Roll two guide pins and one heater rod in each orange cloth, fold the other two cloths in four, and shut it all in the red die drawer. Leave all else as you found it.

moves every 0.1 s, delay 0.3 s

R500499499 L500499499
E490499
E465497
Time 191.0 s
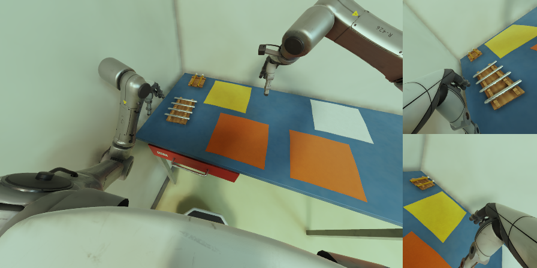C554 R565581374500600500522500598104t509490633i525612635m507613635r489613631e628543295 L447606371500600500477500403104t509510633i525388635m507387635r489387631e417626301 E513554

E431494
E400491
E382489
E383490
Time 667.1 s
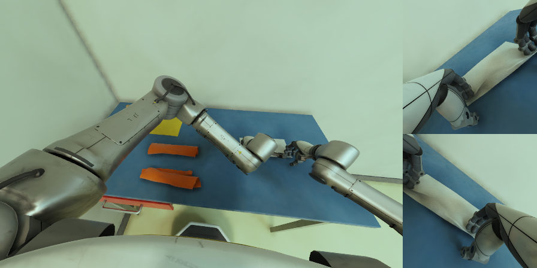C550 R609646331499600496510504599040t514523634i525578635m507579635r489579631e647592228 L558645336500600494487494401039t514477634i525422635m507422635r488421632e474561335 E506550

R499499495 L498499493
R499499497
hold
R498499499
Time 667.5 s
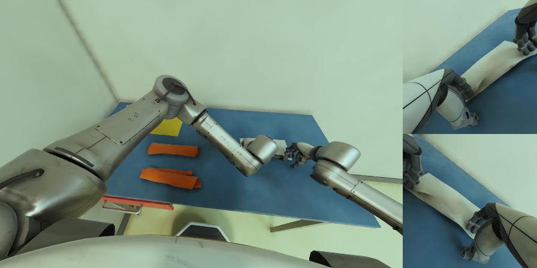C550 R608646329499600495510505599040t514523634i525578635m507579635r489579631e647591227 L558646333500600493487493401039t514477634i525422635m507422635r488421632e475560335 E506550

hold
hold
hold
R499488499501499500500i500501500m500501500r500501500 L497479500501500500500
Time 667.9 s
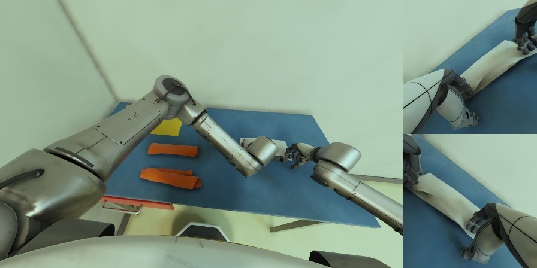C550 R608646328499600495510505599040t514523634i525578635m507579635r489579631e647591227 L558646332500600493487493401039t514477634i525422635m507422635r488421632e475561335 E506550

R499477499501498500500t500499500 L493459503502500500500t500501500i500499500m500499500r500499500
R499475499501497499500 L483452508503500500500e481466509
R498479500501496500500t500498500i500501500m500501500r500501500 L473456514i500498500m500498500r500498500e473466510
R498482502501492500500e503491502 L465463519502500500500t500502500e464471510
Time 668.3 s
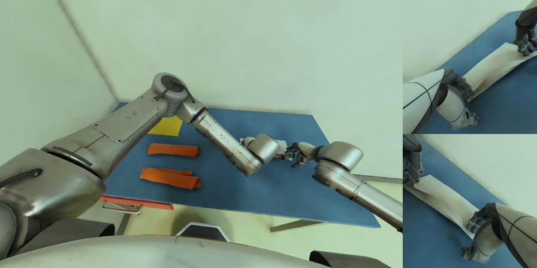C550 R608643328499600496509504599040t514523634i525579635m507579635r489580631e648590226 L557640333500600494487494401039t514477634i525422635m507422635r488421632e474559335 E506550

R497484503501488500500i500502500m500502500r500502500e507478503 L460471522e458477508
R495486504501486500500t500499500 L459483522501500500500t500501500e457485506
R494486505501486500500t500499500 L460492522e458490504
R493488507501486501500t500499500i500501500m500501500r500501500 L459496522500499500500e460494501
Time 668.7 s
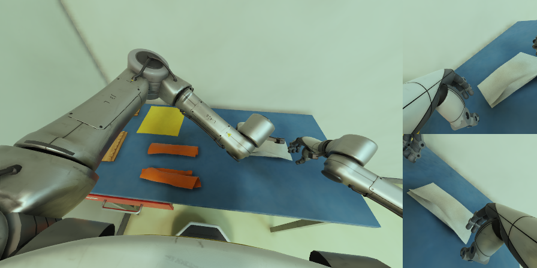C550 R608635329500600497500503600043t514521634i525580635m507580635r489581631e650584227 L546623340500600498486498401042t514478634i525420635m507420635r488419632e462545339 E506550

R492488508501485501500t500498500i500501500m500501500r500501500 L458496522e459494499
R491491508501485500500i500501500r500501500 L457498522e457497497
R491491509501486500500i500501500m500501500r500501500 L455497522e455494495
R491493509501486500500t500499500i500501500m500501500r500501500 L454497523500499500500
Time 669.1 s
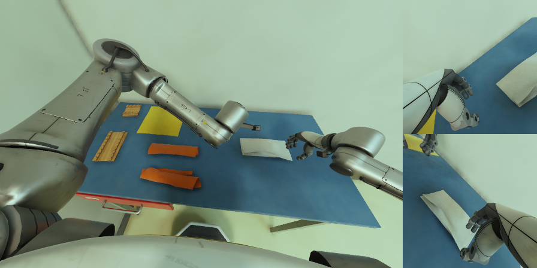C550 R606630332500600498478502598045t514520634i525582635m507582635r489582631e654574230 L528620350501600498487498401043t514479634i525420635m507420635r488419632e444540341 E506550

R491495508501486500500t500499500i500502500m500502500r500502500 L454497523
R491498507501486501500 L453499523
R492498506500485501500t500498500 L452498524e460494486
R492498506500485500500r500501500 L452498524500499501500e463492485
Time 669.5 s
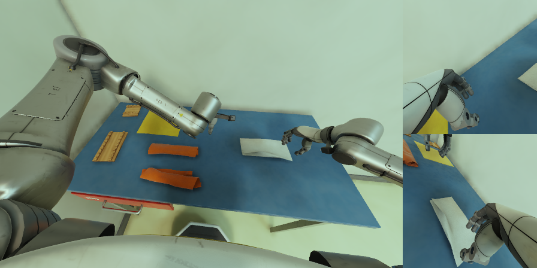C550 R602627336501600499458501591048t513519634i525583635m507583635r489583631e655570235 L510619359501600498488498401043t514479634i525420635m507420635r488419632e424538338 E506550

R492498506500486500500i500501500m500501500r500501500 L452498524e463494483
R492499506500486500500t500499500 L452499523500499500500e465497482
R491499507500485500500t500499500i500502500m500501500r500501500 L452498523e468496482
R491500507500485500500i500501500r500501500 L451499523e471496482
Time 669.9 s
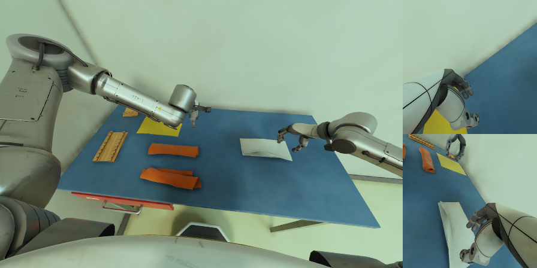C550 R599627339500600500439500579051t513517634i525584635m507584635r489585631e655568241 L490618370500600498488498401043t514479634i525420635m507420635r488419632e406535332 E506550

R491500506500486500500t500499500i500501500m500501500r500502500 L452499523e474496482
R491501505500486500500t500499500r500501500 L453499523500499500500e477497483
R491501506500486500500t500498500i500501500m500502500r500501500 L454499522e481498485
R491501506500486500500m500501500 L454501521e483499486
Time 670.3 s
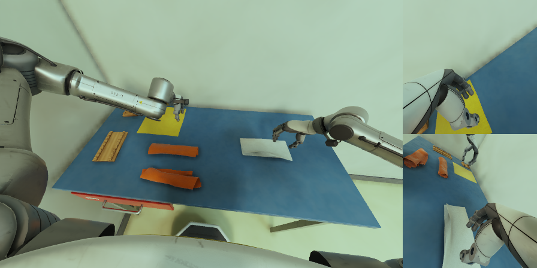C550 R596627342500600500423500564053t513516634i525586635m507585635r489586631e654569248 L470618380500600498489498401043t514479634i525420635m507420635r488419632e391533324 E506550

R491502506500486500500i500502500m500501500r500501500 L454504521e486500488
R491503506500485500500i500501500 L454506521e488502490
R491504506500485500500t500499500i500501500m500501500r500502500 L455508521e491505493
R491505506500486500500i500501500r500501500 L455510521e494504495
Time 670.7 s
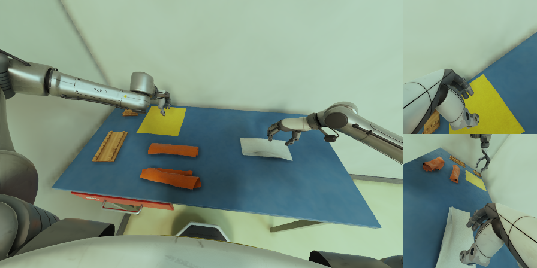C550 R592628345500600500411500546056t513515634i525586635m507587635r489587631e651571255 L450618390500600498490498401043t514479634i525420635m507420635r488419632e382531317 E506550

R491506506500486500500t500498500m500502500r500501500 L455511521
R491507505500486500500t500499500i500501500m500501500r500501500 L456511520
R491507505500487500500 L459511518
R494504502500491500500 L474507511
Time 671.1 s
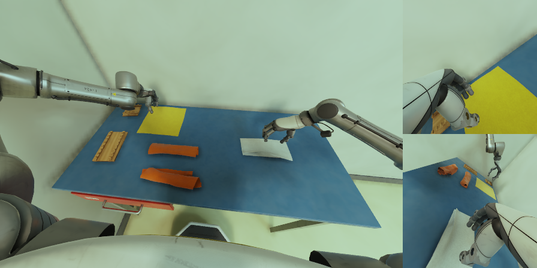C550 R589630348500600500403500526058t513514634i525588635m507588635r489588631e648575263 L431623399501600498490498401043t514479634i525420635m507420635r488419632e377532312 E506550

R498500500 L490502503
hold
hold
hold
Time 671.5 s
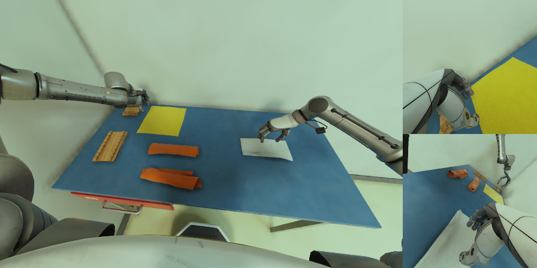C550 R586633350500600500400500510059t512513634i525588635m507589635r489589631e644579269 L417627406501600498490498401043t514479634i525420635m507420635r488419632e376534311 E506550

hold
R500500500 L501500499
R501500500 L502499499
R501500500
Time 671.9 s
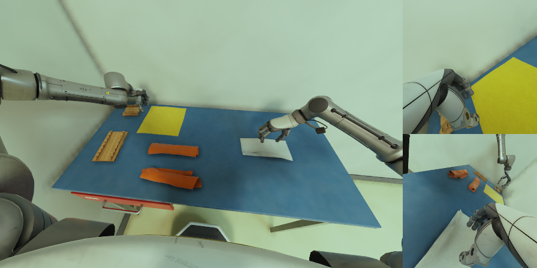C550 R586633350500600500400500510059t512513634i525588635m507589635r489589631e644579270 L417626406501600498490498401043t514479634i525420635m507420635r488419632e376535311 E506550

hold
hold
R500510495t500501500i500499500m500499500r500499500
R499521491500499499500t500504500i500498500r500497500
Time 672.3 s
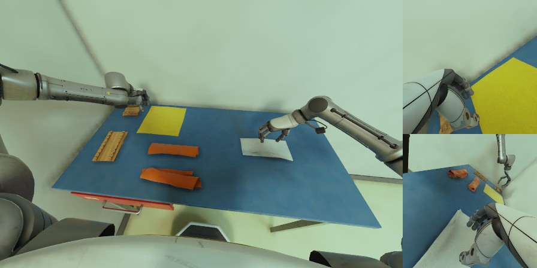C550 R586633350500600500400500510059t512513634i525588635m507589635r489589631e644579270 L417627406500600498490498401043t514479634i525420635m507420635r488419632e376535311 E506550

R499523491500498500500t501509500i500495500m500498500
R499518494t500502500i500498500m500498500
R499514497500499500500t500504500i500497500m500498500
R499511498t499497500i500501500
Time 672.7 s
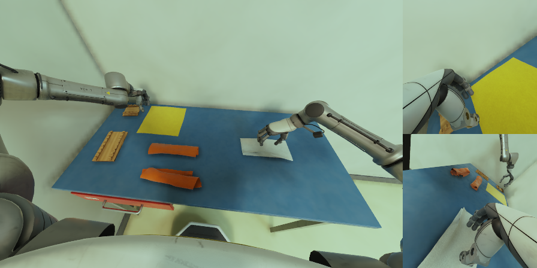C550 R586639348500600500400500509056t513515634i525587635m507588635r489588631e644581269 L417627406501600498490498401043t514479634i525420635m507420635r488419632e376535311 E506550

R500509499
R500508499
R500505499
R500503498
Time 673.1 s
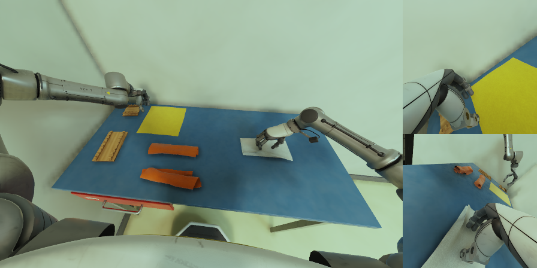C550 R586645347500600499400500508051t513518634i525585635m507586635r489586631e643584268 L417627406500600498490498401043t514479634i525420635m507420635r488419632e376535311 E506550

hold
Rt500501500i500498500m500499500r500498500
R499502499t500504500r500495500
R498501499t501510499i500495500m500498500r500494500
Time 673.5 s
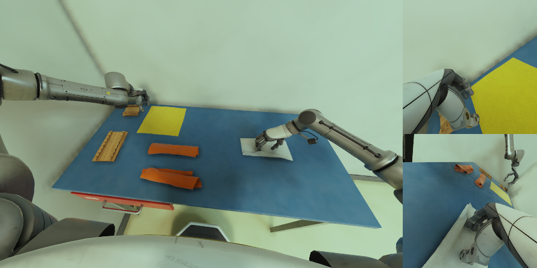C550 R586647347500600500400500508053t513516634i525585635m507586635r489586631e642585268 L417627406501600498490498401043t514479634i525420635m507420635r488419632e376535312 E506550

R498501499t501516498i499492499m500496500
R498501499t501515498i499492499m500496500r500496500
R498501499t500511498i499492499m500495500r500496500
R497501499t500507498i500493499m500495499r500495500
Rt500506499i500494500m500495500r500495500
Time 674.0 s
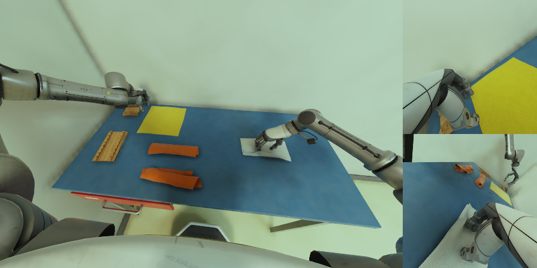C550 R585647348500600500400500508042t514524634i525581635m507583635r489581631e642586268 L417627406501600498490498401043t514479634i525420635m507420635r488419632e376535312 E506550

R498501499t499504500m500496500r500496500
R498500499t499504500i500496500m500496500r500496500
R498500499t499504499i500496499m500496500r500496500
R498501499t499503499m500496500r500496500
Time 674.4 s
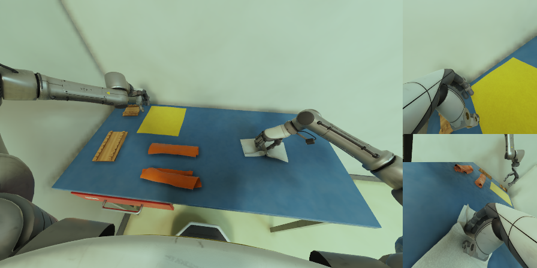C550 R584647348500600500400500508022t516536631i524572634m507576634r489575631e642586269 L417627406501600498490498401043t514479634i525420635m507420635r488419632e376535312 E506550

R498500499t499503499i500497499r500496500
R498500499t499503500i500497500m500498500
R498500499t499503499
R498500499t499504499i500497500m500498500r500498500
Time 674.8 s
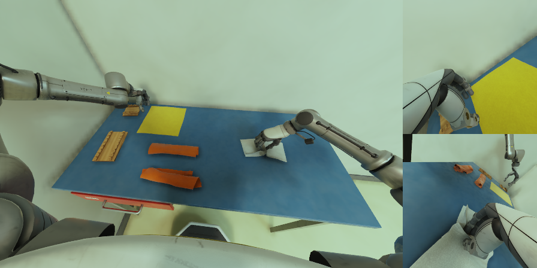C550 R583647348500600500400500508014t517540631i524568634m507572634r489571631e641586269 L417627406501600498490498401043t514479634i525420635m507420635r488419632e376535311 E506550

R498500499t499504499r500498500
Rt499503500i500498500
Rt499502500m500499501r500498500
Rt499500500i500499500
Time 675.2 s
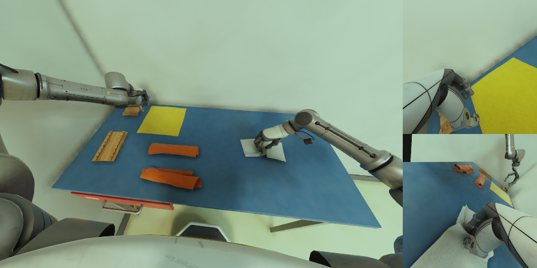C550 R582647348500600500400500508009t517542631i524565633m507569633r489568631e641587269 L417627406501600498490498401043t514479634i525420635m507420635r488419632e376535312 E506550

Rt499498501i500500501r500498500
Rt499497502i500501501r500498500
hold
Rt500505499i500498499m500498500r500498500
Rt501511496i499494498m500496499r500498500
Rt501511496
Rt500510496
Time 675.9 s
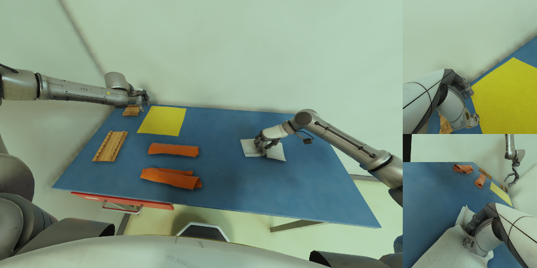C550 R582647348500600500400500508009t517540633i524564634m507567634r489564631e641587270 L417627406501600498490498401043t514479634i525420635m507420635r488419632e376535312 E506550

Rt500507498
Rt500507498
Rt500507498m500498500r500499500
Rt500507498i500494499
R500498499t500507497i500493498
R500495499t500508497m500497499r500499500
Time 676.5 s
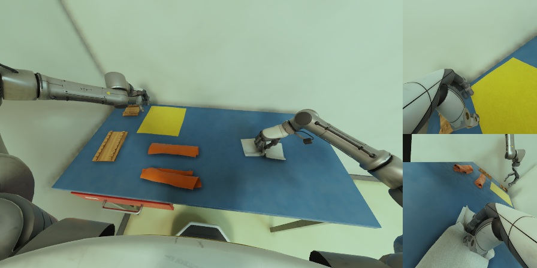C550 R582647348500600500400500508002t518545631i524563634m507564634r489562631e641587270 L417627406501600498490498401043t514479634i525420635m507420635r488419632e376535312 E506550

R500492499t500508497r500498500
R500490499t500508497i499494498
R500488499t500508497 L500499498
R500487499t500508497
R500485499t500508497
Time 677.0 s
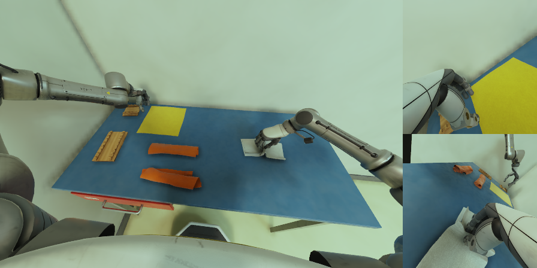C550 R582645348500600500400500508001t518546631i524562634m507563634r489561632e641586269 L417627406500600498490498401043t514479634i525420635m507420635r488419632e376535311 E506550

R500483499t500508497i499493498
R500481499t500508497
R501480499t500508497
R500486499t500509497m500497499
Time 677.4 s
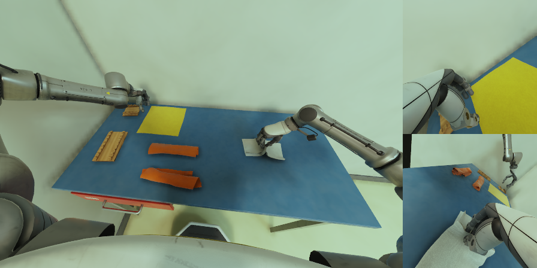C550 R582640348500600500400500508001t518546631i524562634m507563634r489560632e642583270 L417627406500600498490498401043t514479634i525420635m507420635r488419632e376535311 E506550

R500493499t500509497
R500498499t500509497r500499500
Rt500509497m499497499
Rt500509497i499492498
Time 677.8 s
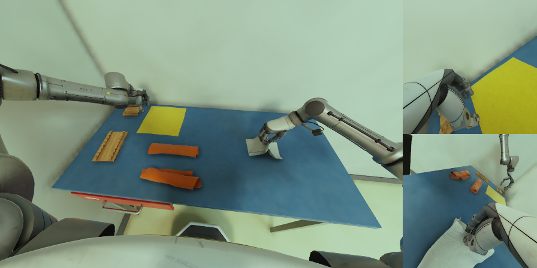C550 R582633348500600500400500508001t518546632i524562635m507563634r489560632e644580270 L417627406500600498490498401043t514479634i525420635m507420635r488419632e376535311 E506550

Rt500509497m500496499
R500495499t500509496i499492497m500496499
R500489499t500510496i499492497r500499500e501493503
R500485499t500511496m500496499r500498500
R500484499t500511496
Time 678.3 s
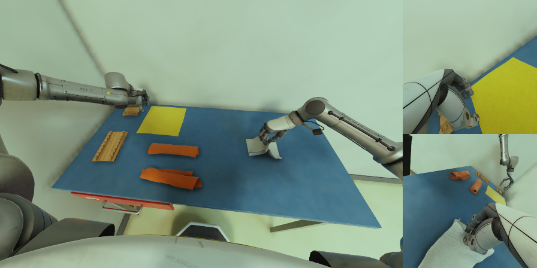C550 R582633348500600500400500508000t518546632i524562635m506563634r489559632e643580270 L417627406500600498490498401043t514479634i525420635m507420635r488419632e376535311 E506550

R500484499t500511496
R500484499t500511496i499491497
R500484499t500511496
R500484499t500511496
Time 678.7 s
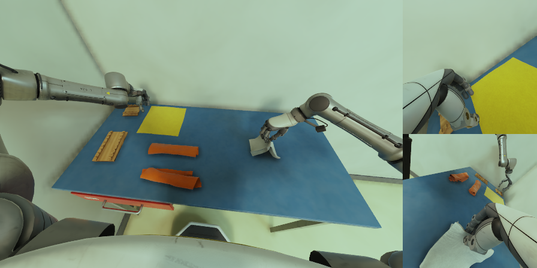C550 R582628348500600500400500508000t518545632i524562635m507562635r489558632e644576270 L417627406500600498490498401043t514479634i525420635m507420635r488419632e376535311 E506550

R500484498t501511496
R500484498t501511496
R500488499t501511496
Rt501511496m499496498
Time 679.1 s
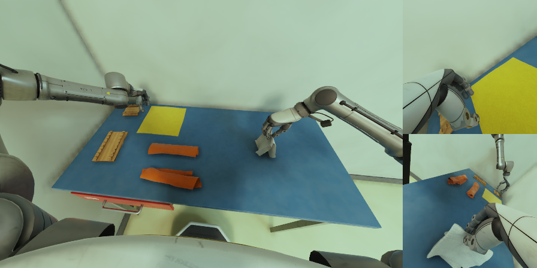C550 R582621348500600500400500508000t518545632i524561635m507562635r489558632e645573271 L417627406500600498490498401043t514479634i525420635m507420635r488419632e376535311 E506550

Rt501511496
Rt501511496
Rt501511496m500496498
Rt501511496
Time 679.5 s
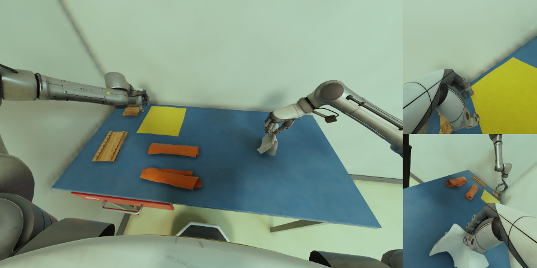C550 R582617348500600500400500508000t518545632i524562635m507562635r489558632e646571271 L417627406500600498490498401043t514479634i525420635m507420635r488419632e376535311 E506550

Rt501511496
Rt501511496
Rt501511496
Rt501511496
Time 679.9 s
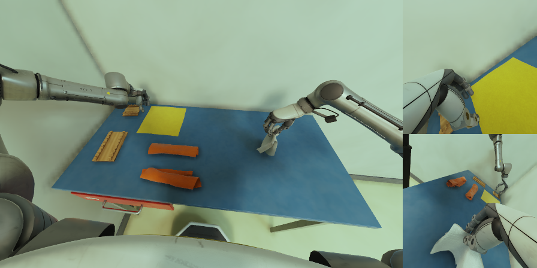C550 R582617348500600500400500508000t518545632i524562635m506562635r489558632e646571271 L417627406500600498490498401043t514479634i525420635m507420635r488419632e376535311 E506550

Rt501511496
Rt501511496
Rt501511496
Rt501511496
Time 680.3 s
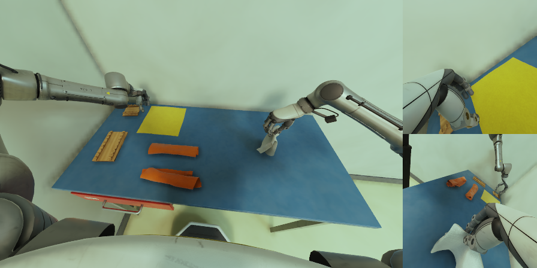C550 R582617348500600500400500508000t518545633i524562635m506562635r489558632e646571271 L417627406500600498490498401043t514479634i525420635m507420635r488419632e376535311 E506550

Rt501511496
Rt501511496
Rt501511496
Rt501511496
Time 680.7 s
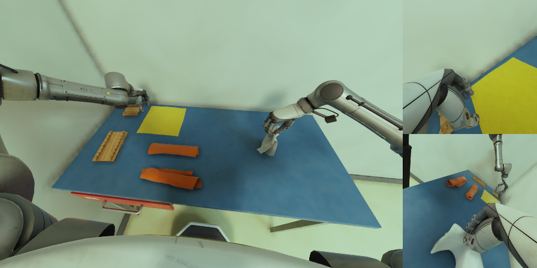C550 R582617348500600500400500508000t518546633i524562635m506562635r489558632e646571271 L417627406500600498490498401043t514479634i525420635m507420635r488419632e376535311 E506550

Rt501511496
Rt501511496
Rt501511496
Rt501511496
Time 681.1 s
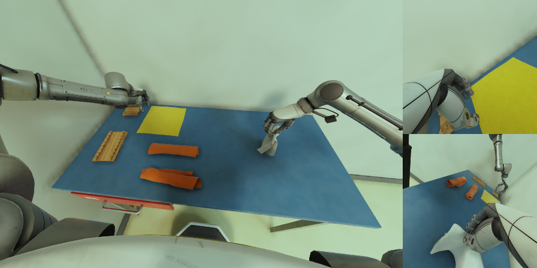C550 R582617348500600500400500508000t518546633i524562635m506562635r489558632e646571271 L417627406500600498490498401043t514479634i525420635m507420635r488419632e376535311 E506550

Rt501511496
R495499498501501500500t501511496
R482497495501505500500t501511495
R469496492500509500500t501511495
R465496491500511500500t501511496
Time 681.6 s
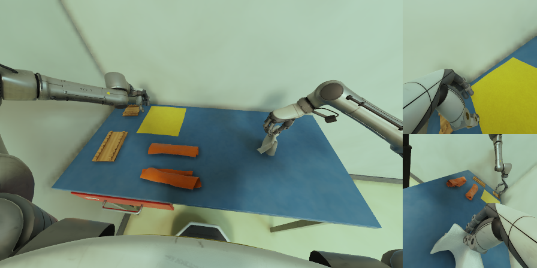C550 R581617348500600500400500508000t518546633i524562635m506562635r489558632e646571271 L417627406500600498490498401043t514479634i525420635m507420635r488419632e376535311 E506550

R465497491500512500500t501512496
R467499491500511501500t501512496
R469499491500511501500t501512496
R470499490500511500500t501511495m500495498r500499500
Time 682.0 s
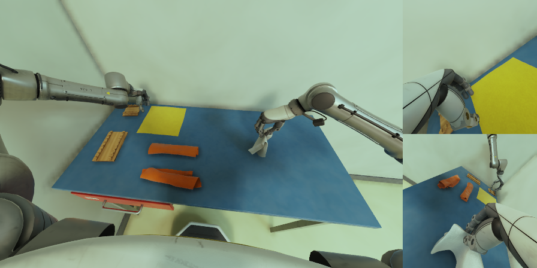C550 R570616345501600500402501521000t518545632i524562635m506562635r489558632e645573272 L417627406500600498490498401043t514479634i525420635m507420635r488419632e376535311 E506550

R469499489501510500500t501511495
R468500488501509501500t501512495i499490496
R468502488500509501500t501512496
R471503488500510500500t501512496
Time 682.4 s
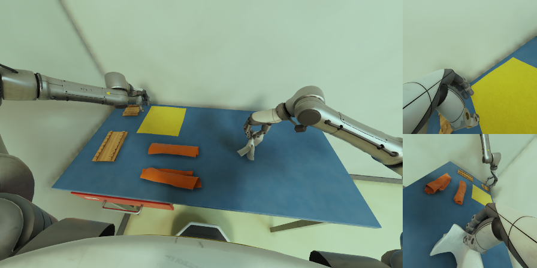C550 R556615341501600500407501537000t518546633i524562635m506562635r489558632e643576274 L417627406500600498490498401043t514479634i525420635m507420635r488419632e376535311 E506550

R477503488500509500500t501512496
R485504489500508501500t501512495
R494505490501506501500t501512495
R504508491502503502500t501512495
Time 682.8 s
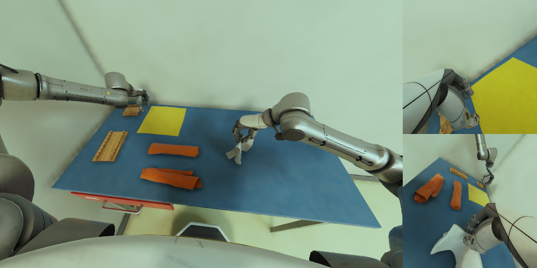C550 R543616337500600500413500550000t518546633i525562635m506562635r489557632e638583278 L417627406501600498490498401043t514479634i525420635m507420635r488419632e376535311 E506550

R511511491502501503500t501512496
R513512491502500503500t501512496
R513511491502500503500t501512496
R513510491503500504500t501512495
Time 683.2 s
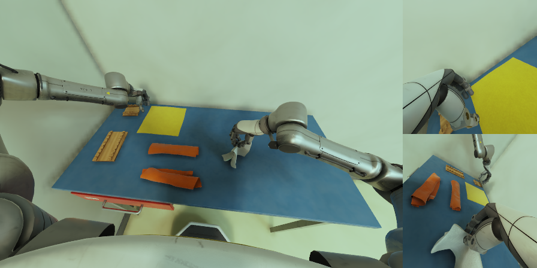C550 R541619333498600501417498556000t518546633i525562635m506562635r489557632e637589276 L417627406501600498490498401043t514479634i525420635m507420635r488419632e376535311 E506550

R513510491504500505500t501512495r500499499
R512510491503500505500t501512495
R513510490503500504500t501512496
R513509491503500504500t501512496
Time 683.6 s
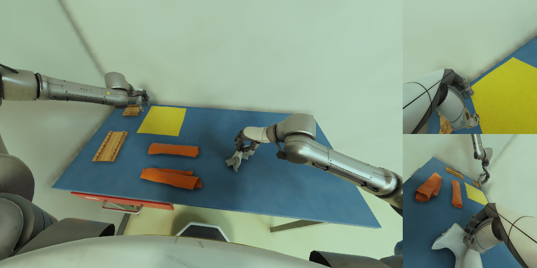C550 R547624330493600505417491556000t518546633i525562635m506562635r489557632e641591265 L417627406501600498490498401043t514479634i525420635m507420635r488419632e376535311 E506550

R512509491503500504500t501512496
R512509491502500503500t501512495
R513509490502500503500t501512495r500499500
R513509490503500504500t501512495
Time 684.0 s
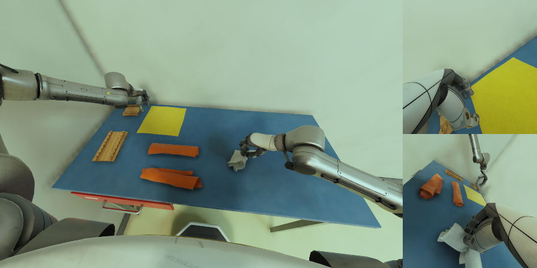C550 R552629327486599509418483555000t518546633i525562635m506562635r489557631e645591253 L417627406501600498490498401043t514479634i525420635m507420635r488419632e376535312 E506550

R513509491503500504500t501512495
R513509491503500504500t501512495
R511508491502500503500t501512495
Rt501512495
